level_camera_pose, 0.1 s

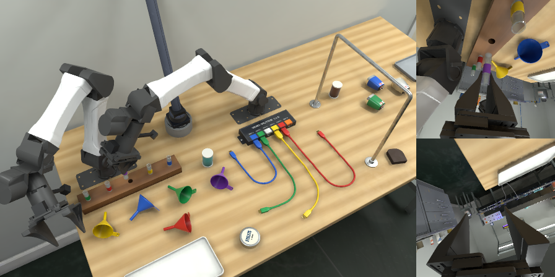R -367 935 404, 45 58 -68, 89 -22 40, 75. L -263 966 632, -45 81 -39, 67 2 -74, 14. Camera 1076, 0 79 61, 100 0 0
R408734351545558432589478540075 L434742408455581461567502426014

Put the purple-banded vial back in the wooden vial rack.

R408734351545558432589477539075 L434742408456581461568502427012
